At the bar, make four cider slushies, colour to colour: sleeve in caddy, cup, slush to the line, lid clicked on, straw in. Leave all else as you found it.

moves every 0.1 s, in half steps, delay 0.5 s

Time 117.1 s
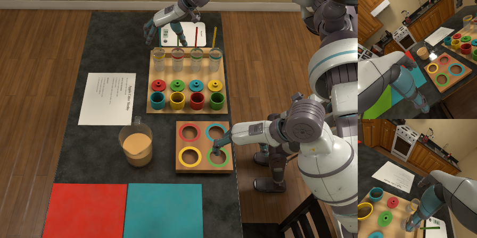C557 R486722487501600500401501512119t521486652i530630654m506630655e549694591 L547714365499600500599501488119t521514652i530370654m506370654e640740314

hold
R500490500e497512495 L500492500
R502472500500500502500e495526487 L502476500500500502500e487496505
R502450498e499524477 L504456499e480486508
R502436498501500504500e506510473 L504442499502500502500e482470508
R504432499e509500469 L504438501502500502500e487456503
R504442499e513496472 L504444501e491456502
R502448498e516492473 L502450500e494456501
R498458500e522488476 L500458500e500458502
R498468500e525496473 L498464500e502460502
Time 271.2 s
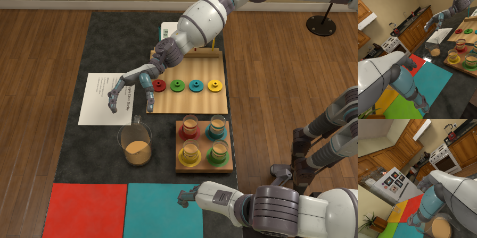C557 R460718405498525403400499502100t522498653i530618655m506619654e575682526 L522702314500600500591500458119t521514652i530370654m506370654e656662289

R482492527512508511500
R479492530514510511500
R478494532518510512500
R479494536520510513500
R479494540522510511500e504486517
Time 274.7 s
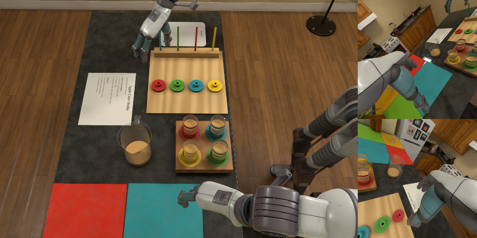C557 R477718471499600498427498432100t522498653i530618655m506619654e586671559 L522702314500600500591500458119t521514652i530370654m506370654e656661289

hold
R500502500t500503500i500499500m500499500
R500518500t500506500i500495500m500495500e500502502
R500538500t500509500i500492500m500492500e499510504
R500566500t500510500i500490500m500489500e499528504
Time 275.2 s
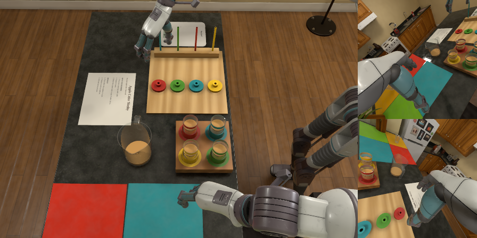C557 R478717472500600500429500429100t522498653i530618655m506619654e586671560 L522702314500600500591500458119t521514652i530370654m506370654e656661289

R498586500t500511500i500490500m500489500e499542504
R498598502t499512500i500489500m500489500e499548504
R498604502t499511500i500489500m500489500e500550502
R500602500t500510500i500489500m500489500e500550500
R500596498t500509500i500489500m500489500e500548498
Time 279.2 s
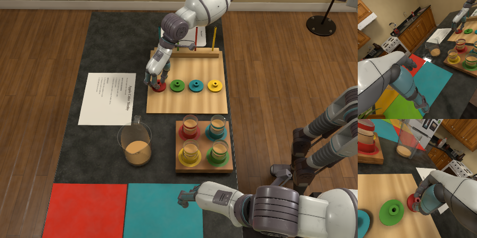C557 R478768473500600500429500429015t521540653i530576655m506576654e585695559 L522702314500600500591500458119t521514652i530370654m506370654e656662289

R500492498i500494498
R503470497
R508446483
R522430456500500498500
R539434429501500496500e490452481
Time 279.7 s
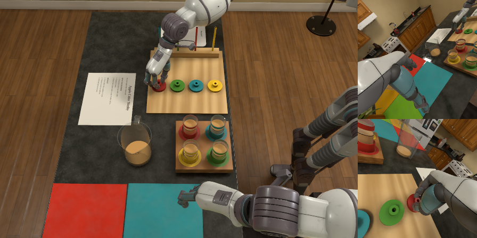C557 R478768473500600500429500429015t521540653i530575654m506575654e585695559 L522702314500600500591500458119t521514652i530370654m506370654e656662289

R545440410501500496500e486452472
R547450404501500494500t501511497i499493498m500496499e485458466
R549456400499498494500t502512497i499492498e482466461
R549452402499500494500t502514496i500491497m500495498e485464460
R548450404499500494500e486464454
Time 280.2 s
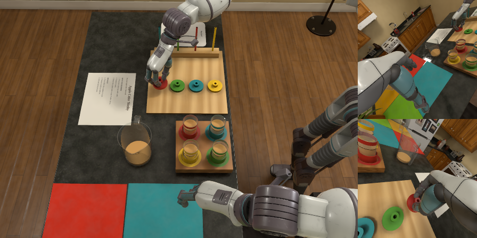C557 R481757467501600500429501429015t521540653i530575654m506575654e585691559 L522702315500600500591500458119t521514652i530370654m506370654e656662289

R548452404e487466450
R551454403499500496500t502512497i499493498m501496499e485466447
R551454403499500494500t501509498i499495499m501497499e486466444
R548454404t501511497i499494498e487468440
R542460413501498496500t501509498i500494498e491472442
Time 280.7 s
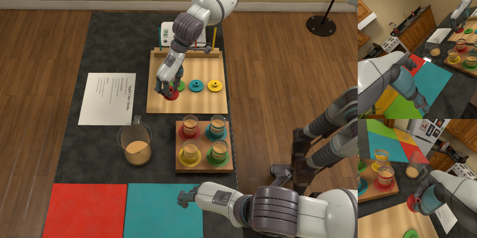C557 R493744442505600500429504429014t521540653i530574654m505575654e581680551 L522702314500600500591500458119t521514652i530370654m506370654e655662289

R532480433
R520500459498500498500
R508508483
R500510498
R500512502
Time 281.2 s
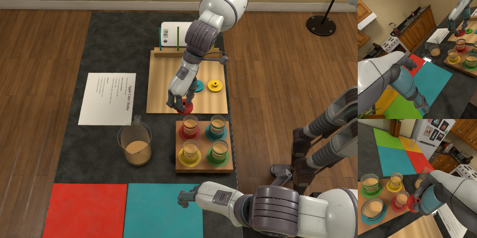C557 R506732418509600500430506429014t521540653i530574654m506575654e578671537 L522702314500600500591500458119t521514652i530370654m506370654e656661289

R500510500
R502506500
hold
R500502500
hold
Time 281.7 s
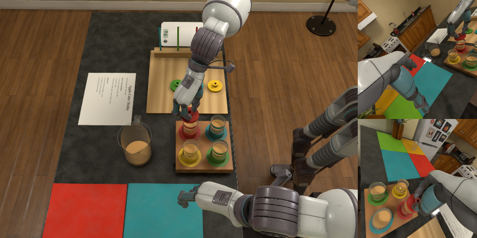C557 R509732410510599500430507429014t521540653i530574654m506575654e577670530 L522702314500600500591500458119t521514652i530370654m506370654e656661289

hold
hold
R500512500502500500500
R500522498
R502528498
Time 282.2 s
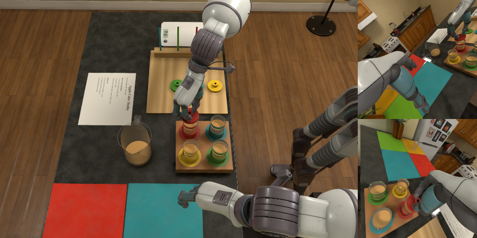C557 R509733410510599500430507429014t521540653i530574654m506575654e577671530 L522702314500600500591500458119t521514652i530370654m506370654e656661289

R500524498
R500520500t502510497
R500516500e499500496
R502508500
R504502499
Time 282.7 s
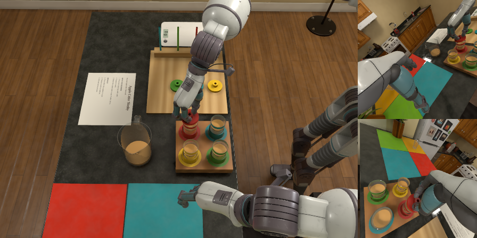C557 R509735410510599501430507429014t521540653i530574654m506575654e576672530 L522702314500600500591500458119t521514652i530370654m506370654e656661289

hold
R504502501
R504502501501500504500
R506506501502500509500
R506508501501500513500
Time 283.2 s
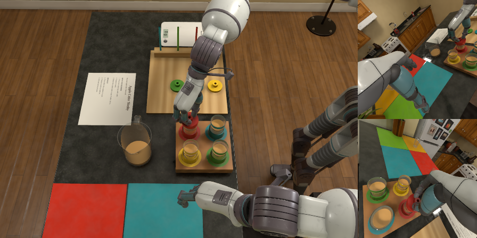C557 R510740410510600501430507429014t521540653i530574654m506575654e576673530 L522702314500600500591500458119t521514652i530370654m506370654e656661289

R506508501499500514500
R502510500
R500514498499500504500
R500520500
R500524500t502511497m500496498
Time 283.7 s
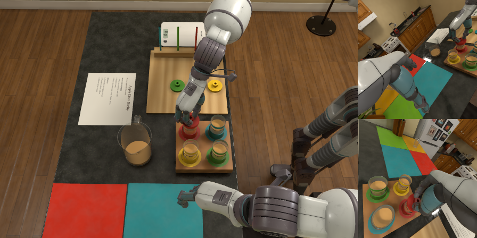C557 R511741410506600501430505429014t521540653i530574654m506575654e576672531 L522702314500600500591500458119t521514652i530370654m506370654e656661289

Rt503512497i499493498
R498522500502500500500t502514496i499492497
R498512500
R498502500
R498500500
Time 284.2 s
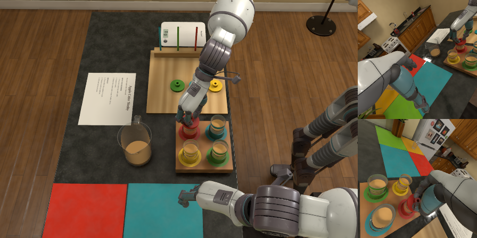C557 R511742410500600500429500429014t521540653i530574654m506575654e577672532 L522702315500600500591500458119t521514652i530370654m506370654e656661289

hold
hold
Rt501511497i500493498
Rt501509498i500494499m500497499
Rt501506499i500497500m500498500
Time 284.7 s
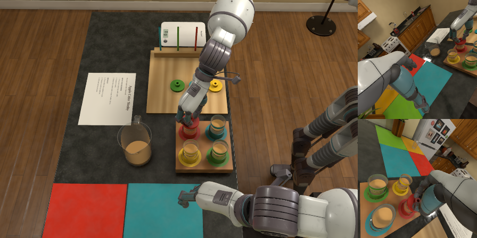C557 R511742410500600501429501429014t521540653i530574654m506575654e577673532 L522703315500600500591500458119t521514652i530370654m506370654e655661289

Rt500501500i500499500m500499500
Rt500500499i500500499m500500499
Rt500500499i500501499m500501499
Rt500500499
Rt500499500i500502500m500502500
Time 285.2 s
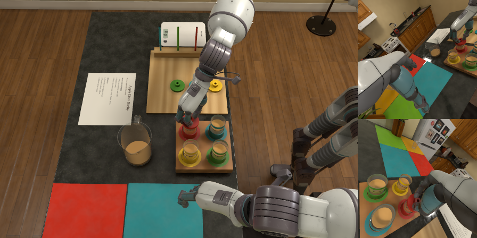C557 R511742410500600501429501429014t521540653i530574654m506575654e577672532 L522702314500600500591500458119t521514652i530370654m506370654e656661289

Rt500496500i499505500m500505500
Rt501494501i499507501m500507501
Rt501496501i500506501m500505501
hold
hold
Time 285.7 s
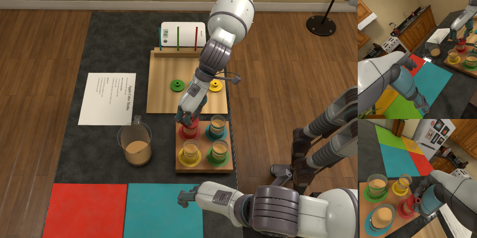C557 R511742410500600501429501429017t521538652i530576654m506577654e577672532 L522702314500600500591500458119t521514652i530370654m506370654e656661289

hold
R500494502e500490500
R500474502e502480502
R496456516t500498500i500502500m500502500e505474513
R492456543t500497500i500503500m500503500e510478537
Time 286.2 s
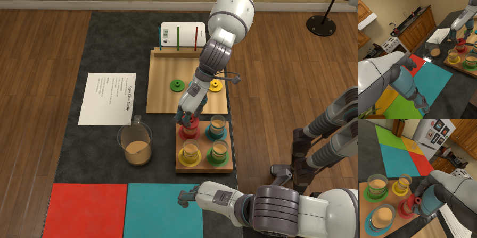C557 R511742410500600501429501429029t521533653i530583655m505583655e577672532 L522702314500600500591500458119t521514652i530370654m506370654e656661289

R485474573t500497500e515490559
R481508592e517512571
R479532600e520524574
R479548600e520530574
R480546598e523530571
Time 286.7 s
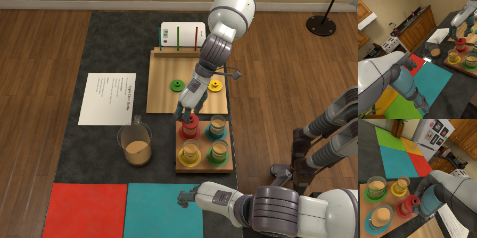C557 R510736412500600501429501429031t521532653i530584655m505584655e577669533 L522702314500600500591500458119t521514652i530370654m506370654e656662289

R481546594e524530567
R481544594498500500500e527528563
R480544596e527528560
R480546598e530530558
R480546596e529530554
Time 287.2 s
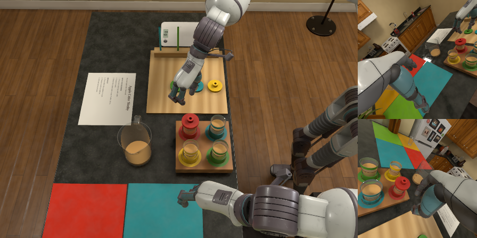C557 R506740436499600501429500429035t521530653i530586655m505586655e582671550 L522702315500600500591500458119t521514652i530370654m506370654e656662289

R482542588e526528547
R487532567e521522535
R490520543e514514522
R496510519e506506510
hold
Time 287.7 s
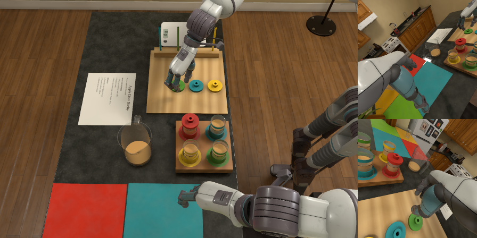C557 R501752460500600500429500429035t521530653i530586655m505586655e589679566 L522702314500600500591500458119t521514652i530370654m506370654e656662289

R500500498
hold
R500500500
hold
R500502500
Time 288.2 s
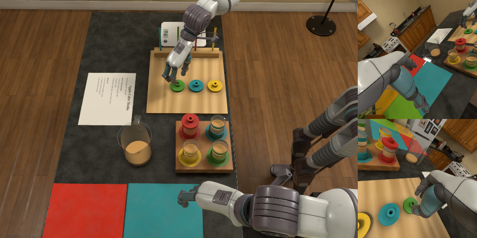C557 R499758473500600500429500429035t521530653i530586655m505586655e593684574 L522702315500600500591500458119t521514652i530370654m506370654e656662289

hold
hold
hold
R500514500t500501500i500499500m500499500
R498526500t500505499i500497499m500498499
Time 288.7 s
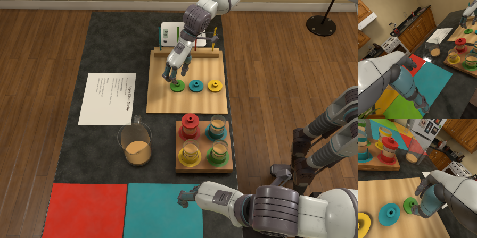C557 R499758473500600500429500429035t521530653i530586655m505586655e593684574 L522702314500600500591500458119t521514652i530370654m506370654e656662289

R498540500t500502500i500498500m500498500
R498538500t500503500i500498500m500499500
R500538500t501507498i500496499m500498499
R500532500t500499500i500499500m500499500e499510496
R500518500t500498500
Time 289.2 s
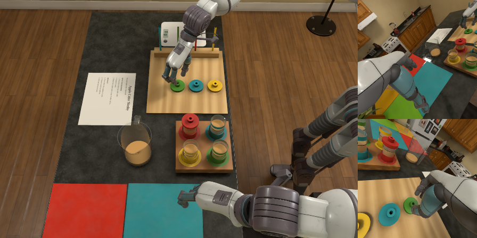C557 R499760473500600500429500429035t521531653i530586655m505586655e593684574 L522702314500600500591500458119t521514652i530370654m506370654e656662289

Rt499496501i500502501
Rt499497501
Rt500498501i500500501m500498500
Rt500502501i500496500m500495500
R500504502t500506500i500495500m500492500
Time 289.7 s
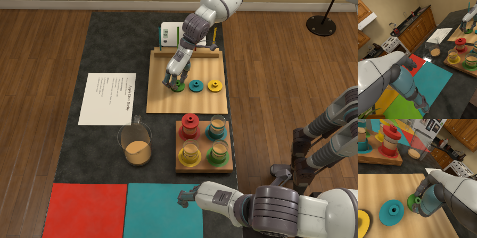C557 R499768472500600500429500429025t522537652i530581654m506583654e592689573 L522702314500600500591500458119t521514652i530370654m506370654e655662289

Rt500504500i500494500m500495500
Rt500505500i500495500m500495500
Rt500505500i500495500m500499500
Rt500505500i500499500
Rt500503499i500498499m500498499
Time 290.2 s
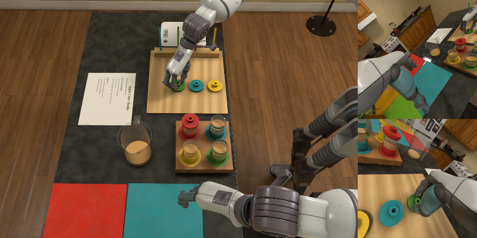C557 R499768472500600500429500429025t521535653i530580655m506580655e592689573 L522702314500600500591500458119t521514652i530370654m506370654e656661289

Rt500507498i500495498m500496499
Rt501511496i500491497m501495498
Rt501515496i500489497m501494498
hold
hold
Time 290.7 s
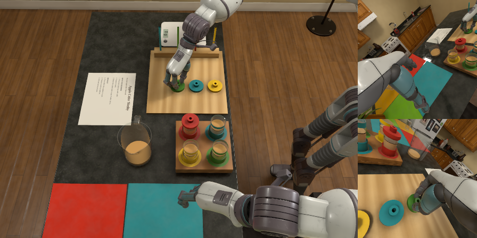C557 R499768472500600500429500429017t522539654i530576655m505576655e592689573 L522702314500600500591500458119t521514652i530370654m506370654e656662289

hold
Ri499492497
hold
R500502502
R500482502
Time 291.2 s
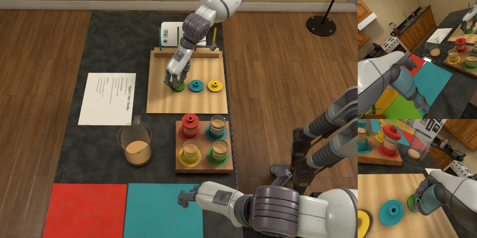C557 R499768472500600500429500429014t522540653i530573655m506575655e592689573 L522702314500600500591500458119t521514652i530370654m506370654e656662289

R500456502
R498420500t501511497i500493498m500496498
R502400498t501509497i500494498e505450505
R506392493e503442503
R508392483e500442498
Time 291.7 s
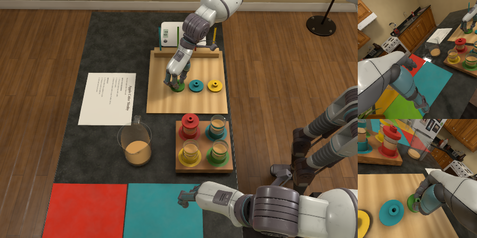C557 R499768472500600500429500429014t522540653i530574654m506575655e592689573 L522702314500600500591500458119t521514652i530370654m506370654e656662289

R518412459500500498500e491452484
R525430434501500496500e484458470
R535456411t501511498e479466458
R541480401501500496500t501510498m500497499e474476451
R546496396499500496500e472484444
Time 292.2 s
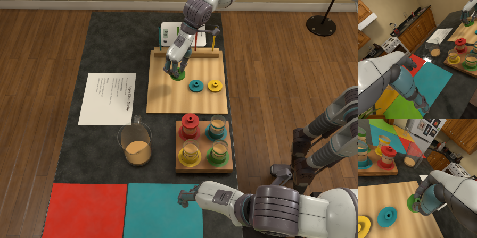C557 R499746472499600500429500429014t522540653i530573654m506575654e594679575 L522702315500600500591500458119t521514652i530370654m506370654e656661289

R544496397499500496500e473484440
R542496399e473486437
R544498397501498496500e472488432
R544500397499500496500e475488431
R542496397499500496500e475488429
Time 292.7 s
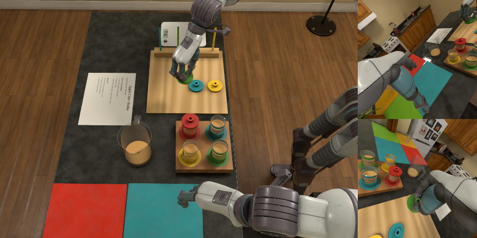C557 R507733452502600500429502429014t522540653i530573654m506575654e589669567 L522702314500600500591500458119t521514652i530370654m506370654e655661289

R544496397e478488425
R544498397501500496500e479492421
R544496397e482490418
R542498397498500498500e484492416
R544500399498500498500e488494417
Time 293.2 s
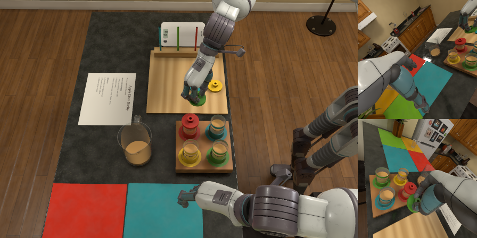C557 R517732429505600500430504429014t522540653i530573654m506575654e583666550 L522702315500600500591500458119t521514652i530370654m506370654e655661289

R541496403499500496500e490494418
R535496420
R523500444
R513504472
R504508491
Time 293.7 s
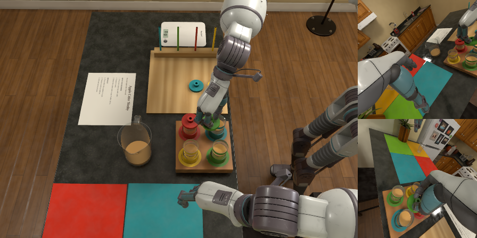C557 R529731400508600500430506429014t522540653i530573654m506575654e577663530 L522702314500600500591500458119t521514652i530370654m506370654e655662289

R500512502
R497508503
R498506502
R500506500
hold
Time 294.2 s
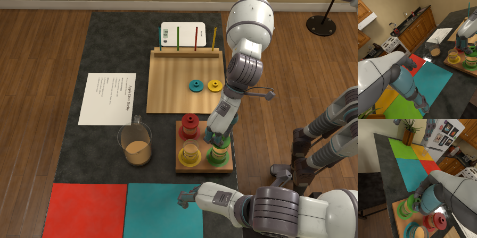C557 R535731384510599500430507429014t522540653i530573654m506575654e576662515 L522702314500600500591500458119t521514652i530370654m506370654e656662289

hold
hold
R500510498500500498500
R501520496
R501528494501500496500
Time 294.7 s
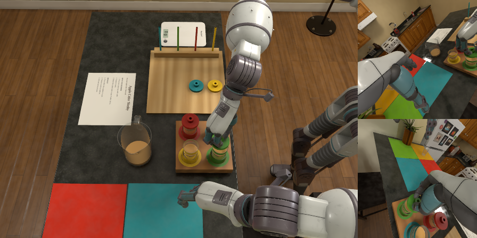C557 R535733384510600500430507429014t522540653i530573654m506575654e576664515 L522702314500600500591500458119t521514652i530370654m506370654e656662289

R501524494
R501520496
R500514498e501500496
R502508500
R504502501
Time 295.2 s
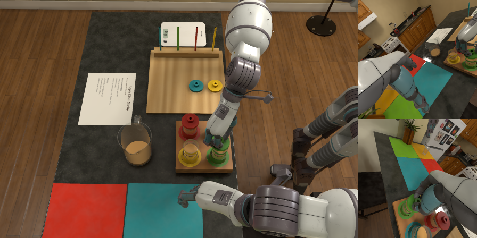C557 R536735384511599500430508429014t522540653i530573654m506575654e575665514 L522702315500600500591500458119t521514652i530370654m506370654e656662289

R506502501
R506502501
R504502499501500504500
R504506499500500510500
R506508499501500515500
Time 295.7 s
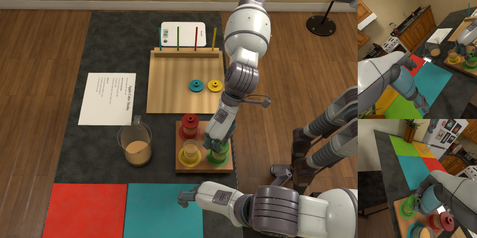C557 R536739383512599500430509429014t522540653i530573654m506575654e575667513 L522702314500600500591500458119t521514652i530370654m506370654e656662289

R506508501501500515500
R502510500
R500514500499500504500
R500518500
R500524500t502512497m500496499
